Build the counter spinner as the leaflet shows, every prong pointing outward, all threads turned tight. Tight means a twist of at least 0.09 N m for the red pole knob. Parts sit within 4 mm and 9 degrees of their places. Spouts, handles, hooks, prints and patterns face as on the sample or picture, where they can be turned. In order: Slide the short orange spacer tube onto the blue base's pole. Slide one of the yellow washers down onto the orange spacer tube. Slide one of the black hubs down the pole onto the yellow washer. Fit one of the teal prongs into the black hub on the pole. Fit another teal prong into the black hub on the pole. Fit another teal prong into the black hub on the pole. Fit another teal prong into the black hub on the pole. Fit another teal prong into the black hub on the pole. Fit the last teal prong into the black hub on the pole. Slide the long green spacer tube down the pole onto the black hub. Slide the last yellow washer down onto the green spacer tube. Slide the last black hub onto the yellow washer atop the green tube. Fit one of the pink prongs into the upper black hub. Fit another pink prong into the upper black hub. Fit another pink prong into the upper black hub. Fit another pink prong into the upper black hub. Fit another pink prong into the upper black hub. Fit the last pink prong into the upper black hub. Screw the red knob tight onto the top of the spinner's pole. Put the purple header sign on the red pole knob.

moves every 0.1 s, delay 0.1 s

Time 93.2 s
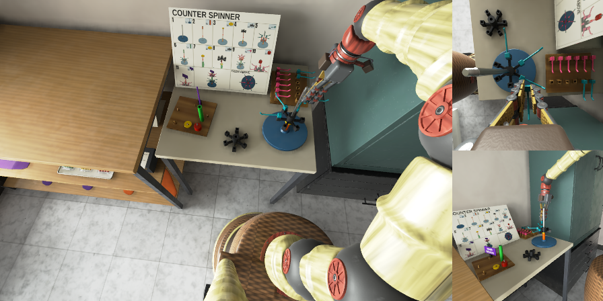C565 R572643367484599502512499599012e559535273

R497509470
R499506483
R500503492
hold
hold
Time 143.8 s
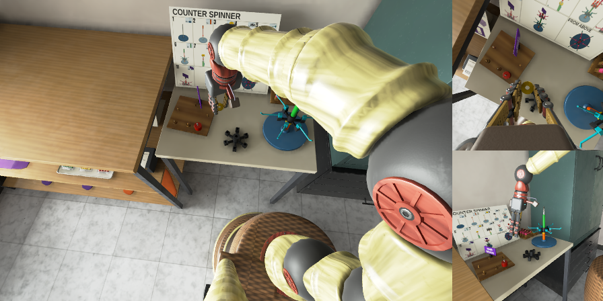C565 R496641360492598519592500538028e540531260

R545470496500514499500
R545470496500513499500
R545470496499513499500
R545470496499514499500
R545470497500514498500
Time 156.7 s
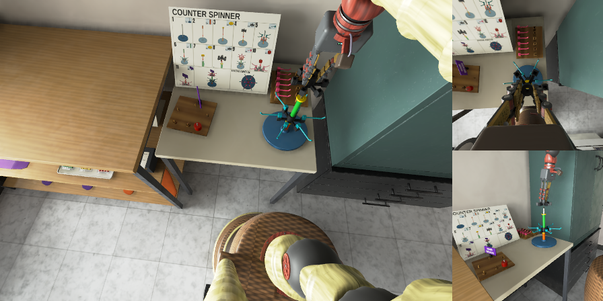C565 R560606358503598520599500488024e550525240

R500502499
R500504499
R501505499
R501506498
R501507498
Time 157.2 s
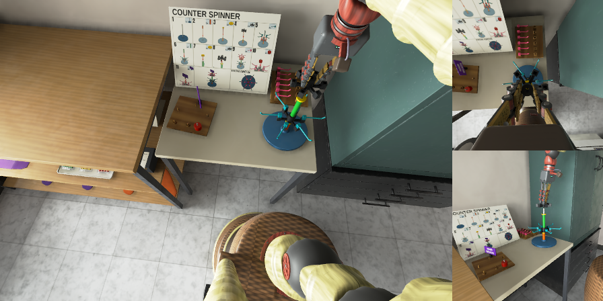C565 R560608358503598520599500488024e550525240

R501507499500500500500
R501508499
R500510499
R500514499
R501515499
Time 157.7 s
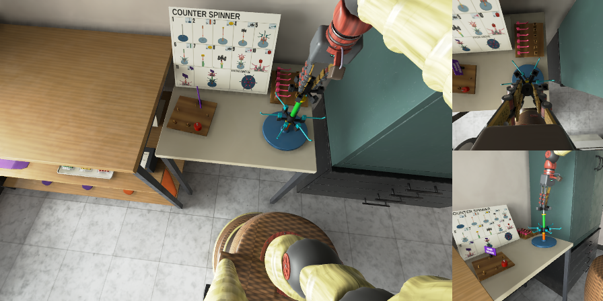C565 R559614358503598520599499488024e550526241

R501513499
R501509499
R501505499
R501502499
hold
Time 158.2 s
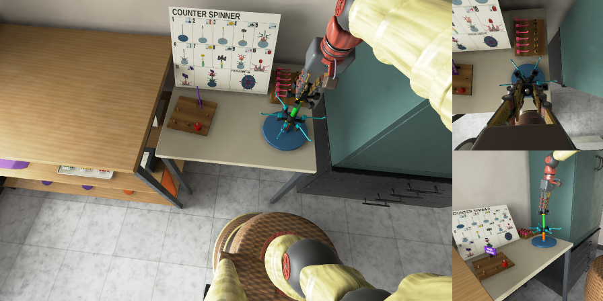C565 R559620358503598520599499488024e550526242

hold
hold
R501499499500500500512
hold
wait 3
R500498498
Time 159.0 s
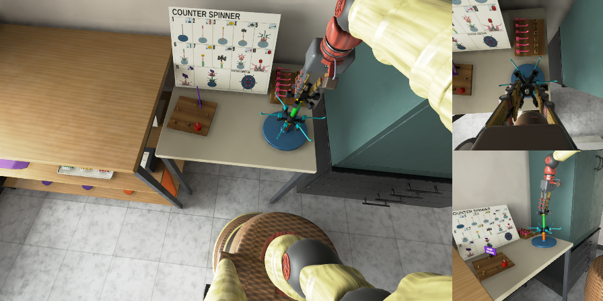C565 R560620358503598520599499488036e550526242

hold
hold
hold
R501497499
R501493499
R501486500
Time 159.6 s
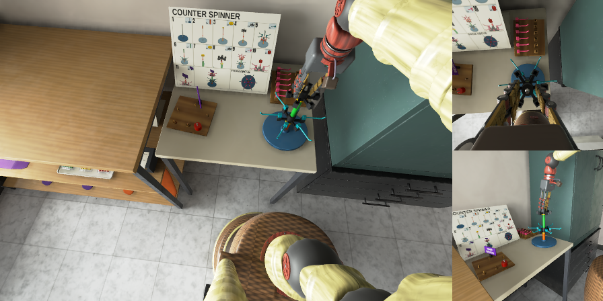C565 R559620357503598520599499488037e550526242

R500479503500498500500
R500475510500492500500
R499475517500487500483
R499481523500484500500
R498488525500482500500
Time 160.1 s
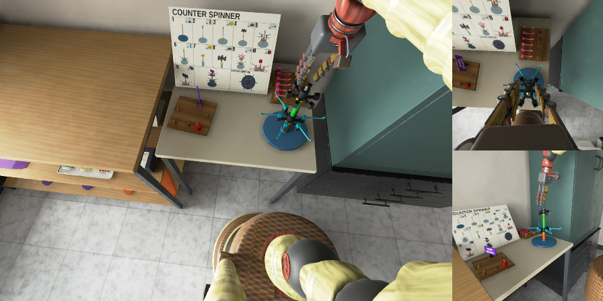C565 R559609363500598520600499501037e550525245

R498500524500481501500
R498509522501482501500
R499516519501482500500
R499520516501481500500
R498523515501481500500
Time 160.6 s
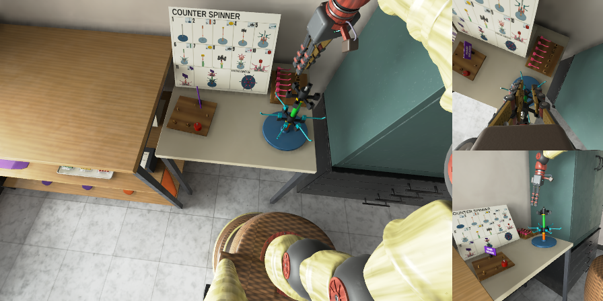C565 R557613376493598518593500536020e551527259

R499524513501482500500
R499523513501482500500
R499523513501482500500
R499524512500482500500
R499525512500482500500
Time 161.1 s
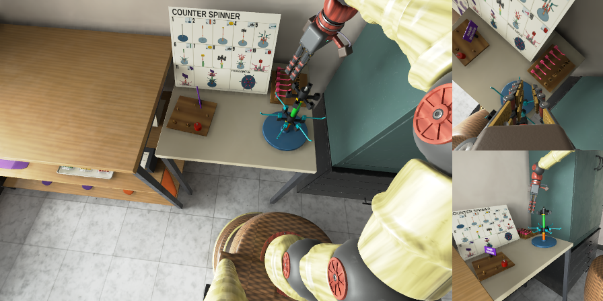C565 R556626383487598515576500565020e553531271

R499524512501482500500
R499524511501481501500
R499524511501481501500
R499525511500482500500
R499525510500482500500
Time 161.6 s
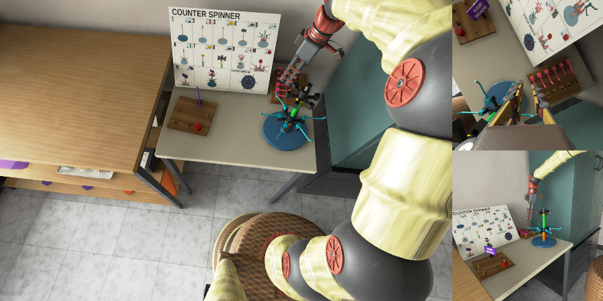C565 R555641390482598509549501587020e555537284

R499525509501482500500
R500526508501482500500
R500525507501483500500
R500523505501487500500
R500520503501492500500
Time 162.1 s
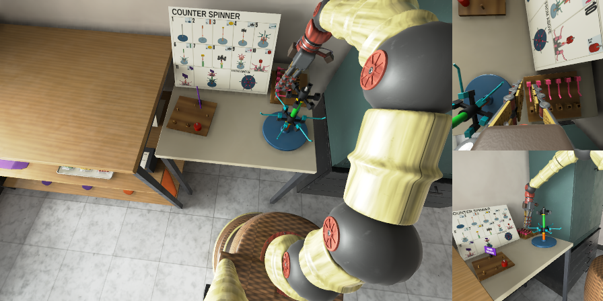C565 R555655395480598503518501598020e557545296

R500513500
R501506499
R501501498500500500500
hold
hold
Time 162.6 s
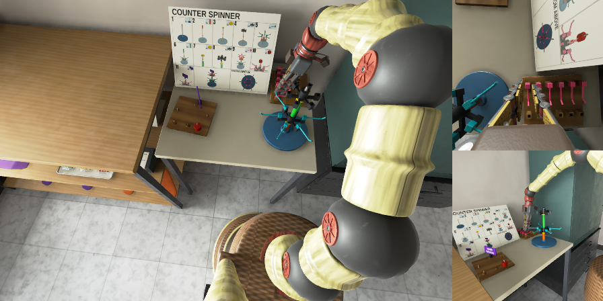C565 R555661395479598502513501599020e557548300

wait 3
R501499499
R501501499
R501507499
R501512499
R500514499
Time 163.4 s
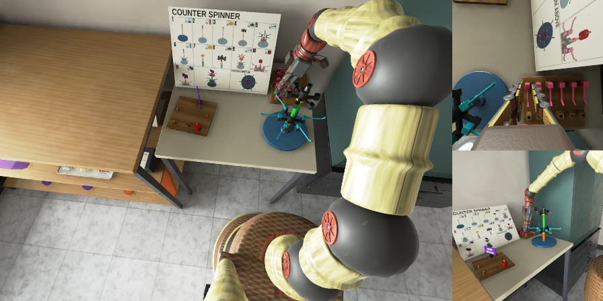C565 R555663396479598502513501599020e557548300

R500512499
R500507499
R501503498
hold
hold
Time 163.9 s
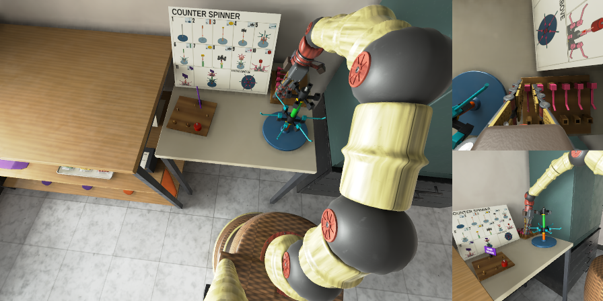C565 R555669395479598502513501599020e557550302

hold
R500498500500500500480
hold
hold
hold
R501498498
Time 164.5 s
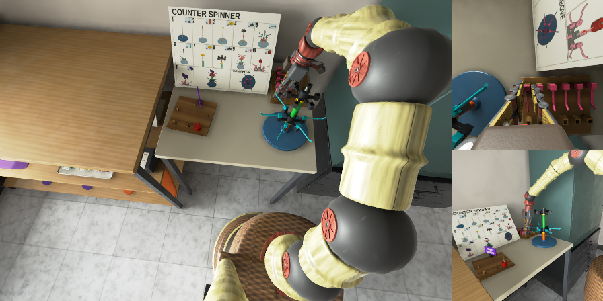C565 R555669396479598502513501599014e557550302

hold
hold
hold
hold
hold
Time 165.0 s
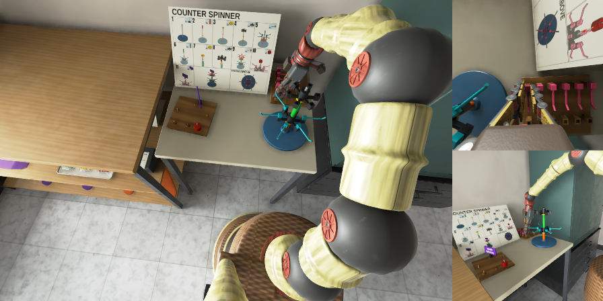C565 R555669396479598502513501599012e557550302

R501497499
R501494499
R501487499
R501479499
R502471497500498500500
R503467495500495500500
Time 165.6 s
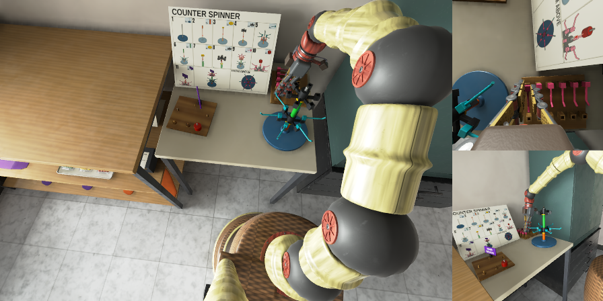C565 R555663395479598502513501599012e557549301

R504466492500489500500
R505467489500484500500
R505467488500482500500
R505468488500481500500
R505468487500481501500
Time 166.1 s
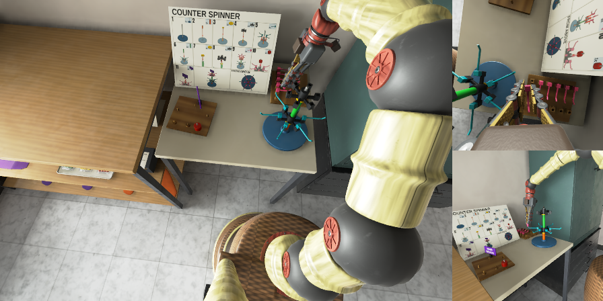C565 R557645391480598497488500599012e557543295

R505468487500481501500
R506468486500481500500
R506469486500481500500
R505469485500481500500
R506470484500481500500
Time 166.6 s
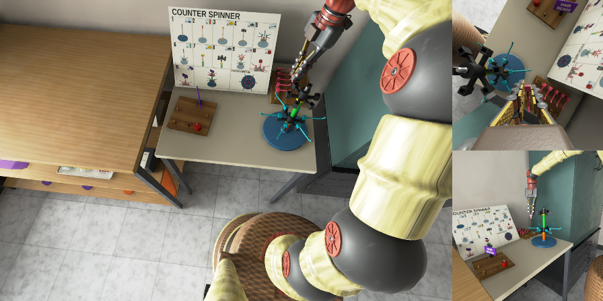C565 R560629384481598491454499589012e557539289

R507471483500481500500
R507472481500481501500
R508475478500481501500
R509479476500482500500
R509485477500486500500
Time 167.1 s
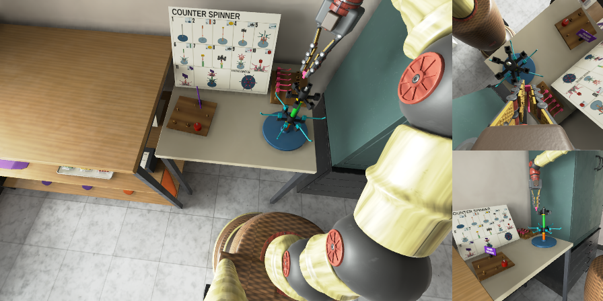C565 R563615375485598485426498567012e557535282

R508491479500491500500
R506497485499495500500
R503500492
hold
hold
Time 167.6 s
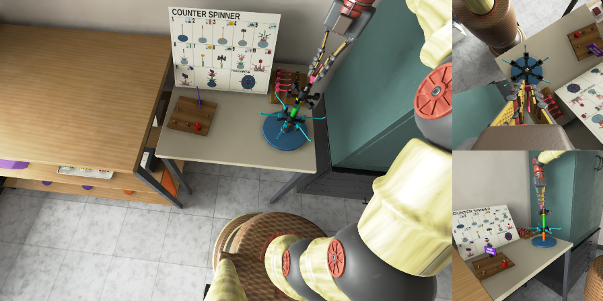C565 R566613367486598483418499557012e556532276

hold
hold
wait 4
R501499499
R501500499
R501501498500501500500
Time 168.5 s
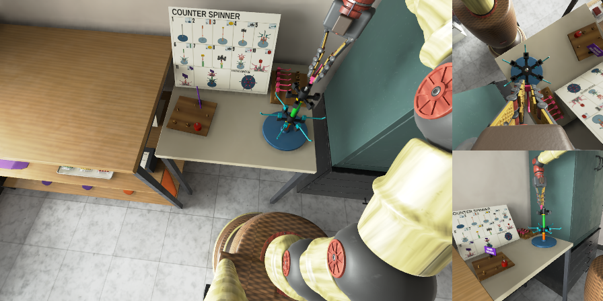C565 R566613367487598483418499558012e556532276

R501503498
R501505499
R501507499
R501509498
R501511498
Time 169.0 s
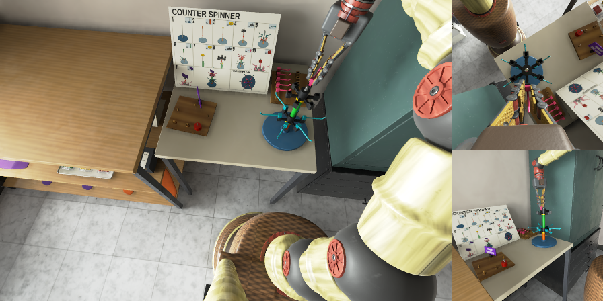C565 R566616367486598483419499558012e557532277

R501512497
R501512497
R501513497
R501517497
R500518497
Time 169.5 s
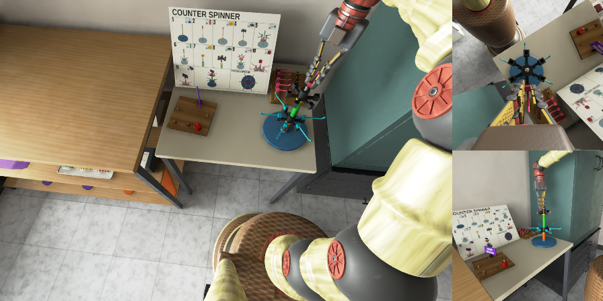C565 R566619368486598484419498558012e557533278

R500518497
hold
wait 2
R500515497
R500513497
R500507498
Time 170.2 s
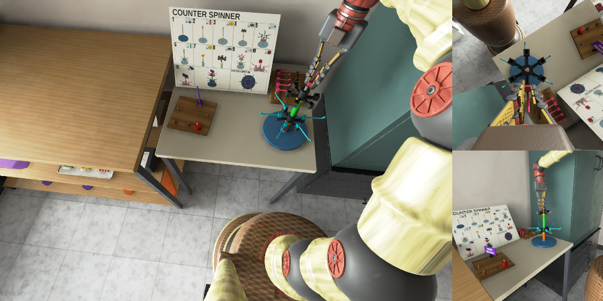C565 R567620368486598484419498558012e557533279

R501502498500501500500
R502499497500506500500
R504497495500511500500
R506496493500515500500
R506497492500518500500
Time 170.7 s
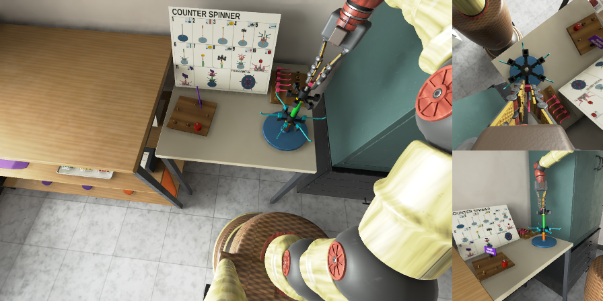C565 R567619366485598485426499567012e557532276

R505497492500518500500
R505498493500518500500
R505498493500518500500
R504499492500518500500
R504498492500518500500
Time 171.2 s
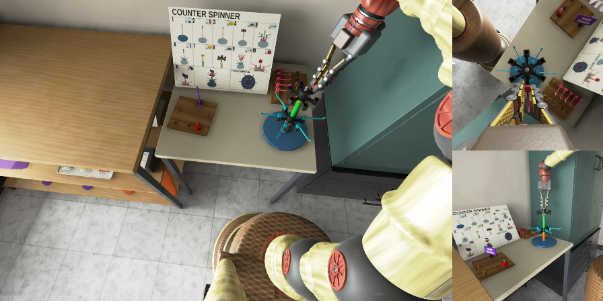C565 R570619363481598491452499588012e557531270

R503498491500518500500
R503498492500518500500
R502498492500518500500
R502498492500518500500
R501499491500517500500
